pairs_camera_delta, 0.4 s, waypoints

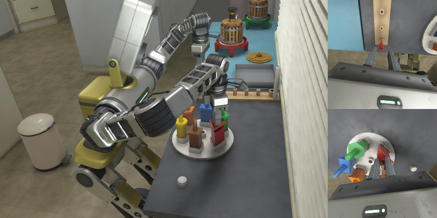R 180 38 1060, 9 83 55, 10 54 -83, 16. L 164 -183 1357, 10 83 54, -39 53 -75, 32. Base. Camera 765, -10 -83 -55

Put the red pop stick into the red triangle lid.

R: rotation rx=-0.1 ry=+0.0 rz=-0.1 grip=-8 | L: position x=+2 y=+2 z=+5 rotation rx=+0.4 ry=+0.0 rz=-0.1 | base forward=+0 left=+0 turn_left=+0.0
